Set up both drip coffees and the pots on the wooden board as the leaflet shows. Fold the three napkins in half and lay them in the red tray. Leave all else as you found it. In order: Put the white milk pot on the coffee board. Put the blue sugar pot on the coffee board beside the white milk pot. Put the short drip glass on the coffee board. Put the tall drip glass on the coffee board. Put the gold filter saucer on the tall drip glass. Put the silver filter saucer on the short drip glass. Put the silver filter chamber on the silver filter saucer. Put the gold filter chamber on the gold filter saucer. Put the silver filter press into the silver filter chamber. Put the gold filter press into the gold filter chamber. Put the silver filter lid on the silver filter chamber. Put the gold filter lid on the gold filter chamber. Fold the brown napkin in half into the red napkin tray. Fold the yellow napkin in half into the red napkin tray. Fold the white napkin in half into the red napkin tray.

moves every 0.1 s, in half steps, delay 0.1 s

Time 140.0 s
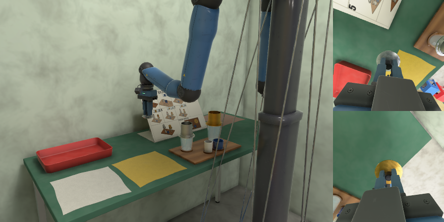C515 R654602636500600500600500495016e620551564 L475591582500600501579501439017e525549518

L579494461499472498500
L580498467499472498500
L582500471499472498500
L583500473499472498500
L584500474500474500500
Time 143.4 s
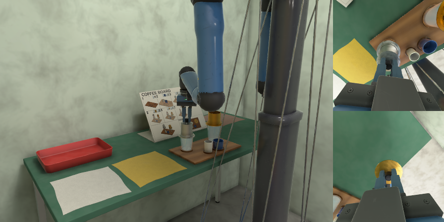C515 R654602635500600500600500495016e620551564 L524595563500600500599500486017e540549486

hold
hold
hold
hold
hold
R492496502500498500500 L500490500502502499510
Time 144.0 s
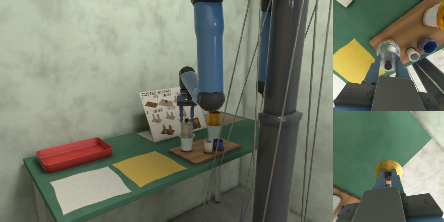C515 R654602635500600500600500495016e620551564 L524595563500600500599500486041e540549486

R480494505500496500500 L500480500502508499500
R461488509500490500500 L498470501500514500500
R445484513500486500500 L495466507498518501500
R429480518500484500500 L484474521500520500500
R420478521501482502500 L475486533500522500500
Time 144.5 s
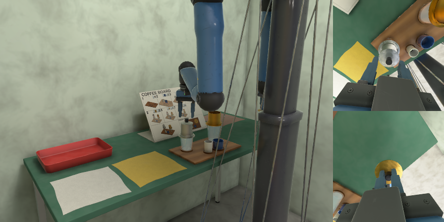C515 R646600637500600500600500502016e620551562 L524589564500600500597500477051e540550488

R416476518501480502500 L467492542500526500500
R417476516501480502500 L462496550500528500500
R414478508498480501500 L461498552500528500500
R414478499498480501500 L461498552500526500500
R415478489501478502500 L460496551500526500500
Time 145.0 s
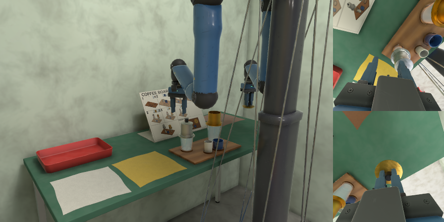C515 R621593641501600500598499522016e622551563 L514587577500600500588500452051e537551502

R416480479501478502500 L462496550501526502500
R418482466501478502500 L465496543501524502500
R424484456498478501500 L472496535500520500500
R431488448498478501500 L482498524500514500500
R435490443499478503500 L490498515501508502500
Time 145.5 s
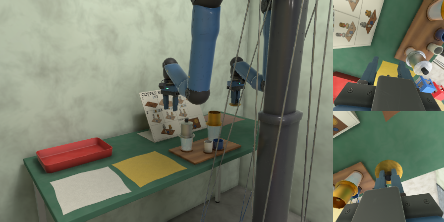C515 R601588634501600500592499540016e625550560 L505586588501600500576500435051e532550516

R436490437499480503500
R437490435498480501500 L498498501
R438492436500480500500 L500500500
R440494435500480500500
R440494433498480501500
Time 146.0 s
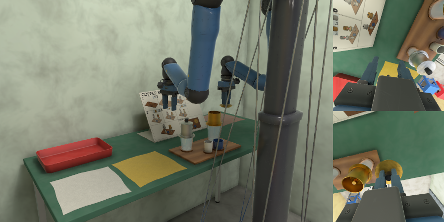C515 R582586616501600501581499559016e631550557 L503586590500600500573500432051e531549518

R443496433498480501500
R447498436498482501500
R452500440498484501500
R459502450498488501500
R467504463498492501500
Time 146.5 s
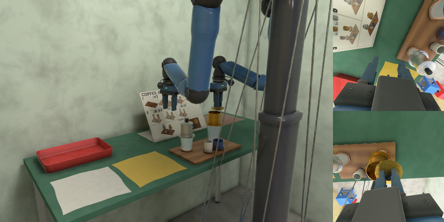C515 R569585600501600501571499571016e635550561 L503586590500600500573500432051e531549518

R477504476
R487502485
hold
R499500498
hold
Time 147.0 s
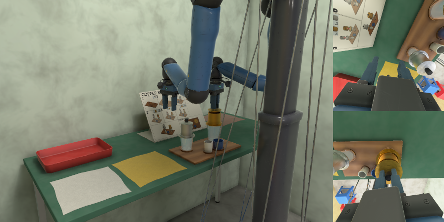C515 R564586593500600500568500573016e634550564 L503586590500600500573500432051e531549518

hold
R500502500
R500506500
R500508500
R500510500501500502500
R500510500
R502510499
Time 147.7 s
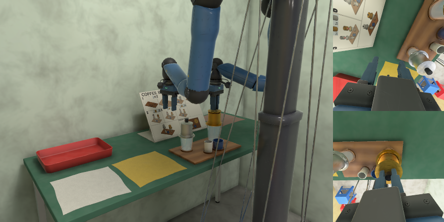C515 R564588593500600500568500573016e635550563 L503586590500600500573500432051e531549518

R500508500
R500506500
R500500500
hold
hold
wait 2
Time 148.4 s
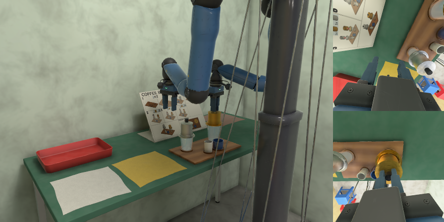C515 R564589593499600500568500573016e636550563 L503586590500600500573500432051e531549518

hold
R500500500500500500534
hold
hold
hold
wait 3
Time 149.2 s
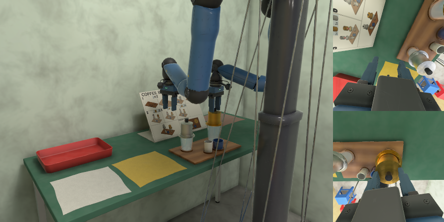C515 R564590593500600500568500573051e636550563 L503586590500600500573500432051e531549518

hold
R498490501500498500500
R496482505
R489480513500496500500
R482482524500492500500
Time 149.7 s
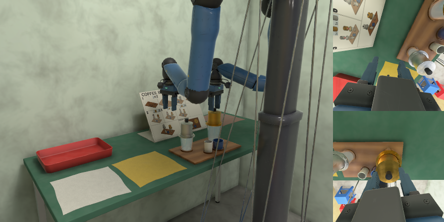C515 R563588594499600500567500574050e634550563 L503586590500600500573500432051e531549518

R472488539499488498500
R470496547499486498500
R477500541500480500500
R488500532502472499500
R497500527502470499500
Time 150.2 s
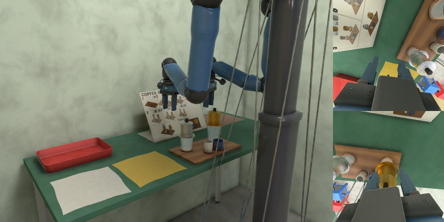C515 R557585604500600499558500582050e624551568 L503586590500600500573500432051e531549518

R499498526500470500500
R498500529500470500500
R499500531500470500500
R499500531501472502500
R501502530500472500500
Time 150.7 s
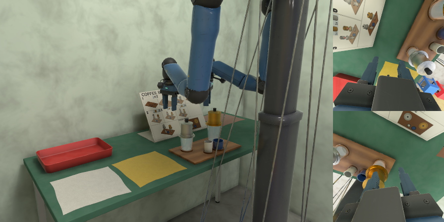C515 R556585612500600500532500595050e620551570 L503586590500600500573500432051e531549518

R503502529500470500500
R502500527500470500500
R502500527502470499500
R502500527502470499500
R502500527500472500500
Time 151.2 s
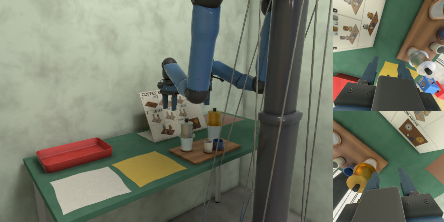C515 R556586620500600500501500600050e616551573 L503586590500600500573500432051e531549518

R502500527500472500500
R502500527501470502500
R502500527501470502500
R502500527500472500500
R502500527500472500500
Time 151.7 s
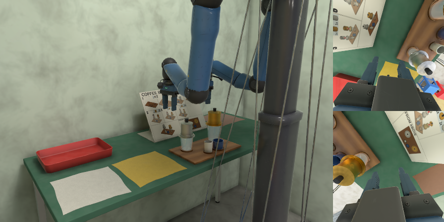C515 R557586628500600500473500596050e614550576 L503586590500600500573500432051e531549518

R502500527502472499500
R502502524502472499500
R500500521500478500500
R502500515500484500500
R501500509500488500500
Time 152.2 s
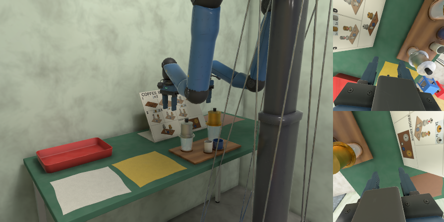C515 R557586634500600500451500587050e611550580 L503586590500600500573500432051e531549518

R500500504500492500500
R499498503
hold
hold
hold
B500497499
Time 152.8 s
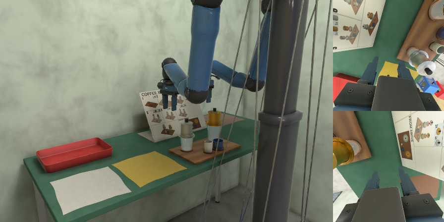C515 R557586635500600500447500585050e611549580 L503586590500600500573500432051e531549518

B502489495
R503500501 B503478489
B504466483
B505456478
B507449475
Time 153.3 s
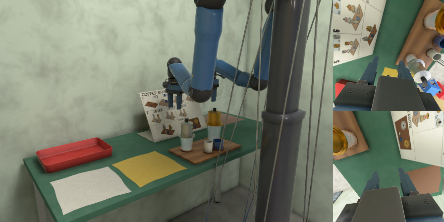C515 R568586644501600500450500587050e619549586 L513586600500600501571500429051e537549526

B507444473
B507442471
B506442471
B506446473
B506451475
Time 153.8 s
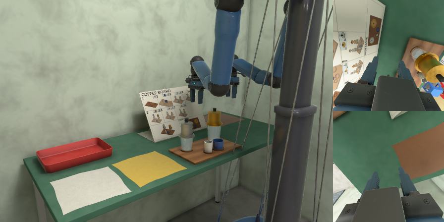C515 R606586668500600500460500592050e648549604 L546586631500600500563500422051e560549553

B506458478
B504466483
B503477488
B502489494
hold
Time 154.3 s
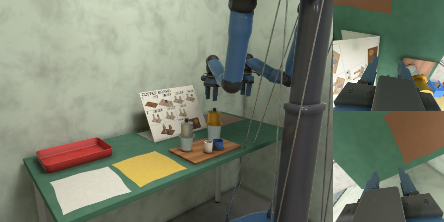C515 R631587680500600499466500594050e670549614 L569586647499600500557500418051e579549570

hold
hold
hold
hold
B500500500
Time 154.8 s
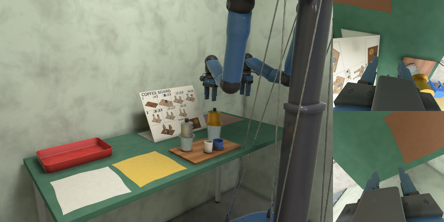C515 R629586679500600500466500594050e670549614 L567586646500600501558500418051e579549570

B496499500
B489496499
B483493498
B486494498
hold
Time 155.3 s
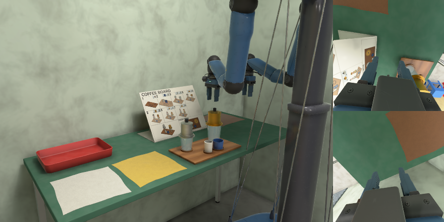C515 R632587677500600500466501594050e673549611 L570587644500600500557500418051e582549568

hold
hold
hold
hold
hold
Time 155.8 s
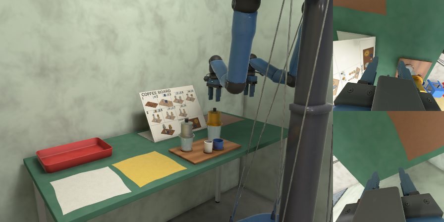C515 R634587676500600500466500594050e675549610 L571587644500600500557500418051e583549567

hold
hold
hold
hold
R493502511 L500502512
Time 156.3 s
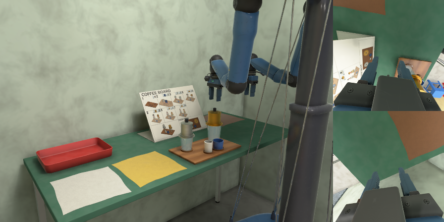C515 R635586675500600500466500594050e675549610 L573586643500600501557501418051e583549567

R490502519500496500500 L506502522
R485502534500492500500 L513500539
R480504549500490500500 L521502557500498500500
R473508569500490500500 L526502577
R466510582500486500500 L527504591500498500500
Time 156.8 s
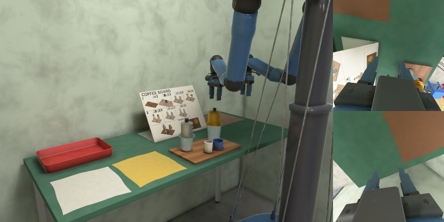C515 R630587684500600500461500592050e671548617 L575587653500600500558500418051e583548574

R463508588500484500500 L524506597
R462508586500484500500 L519508597500498500500
R461508585501486502500 L515508598
R462508582503486501500 L509508596502498499500
R467506575503486501500 L504508588502498499500
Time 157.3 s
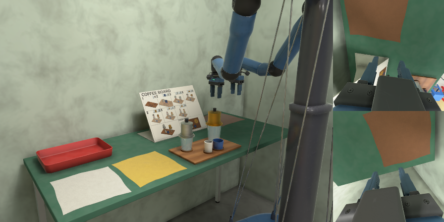C515 R621590706500600499450501586050e660538637 L580589677500600499559500419051e584538598

R472504567501488502500 L499510579
R476504555501490502500 L496508565
R483504542502492499500 L495506551500498500500
R488502528502496499500 L494504534
R492498514501498502500 L497502518
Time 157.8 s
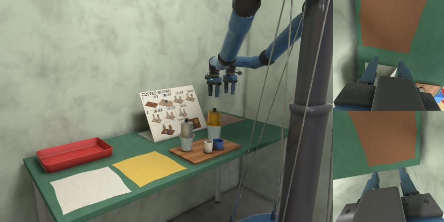C515 R613592724501600499440501580050e652523653 L580591698500600499560499420051e583520619

R498498504 L500500507
hold
hold
hold
hold
